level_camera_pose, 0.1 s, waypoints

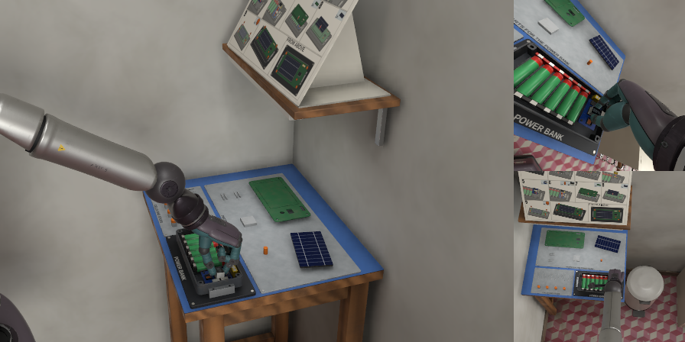R -73 733 965, -4 99 -11, 95 7 32, 4, tips 15 32 125, 16 59 126, 7 44 68, -10 41 61, -21 40 55. Base. Camera 771, 0 47 89, 100 0 0
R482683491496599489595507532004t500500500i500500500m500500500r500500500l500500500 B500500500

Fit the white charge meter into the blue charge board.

R482682492496599488594508532000t501507498i501495499r500499500l500500501
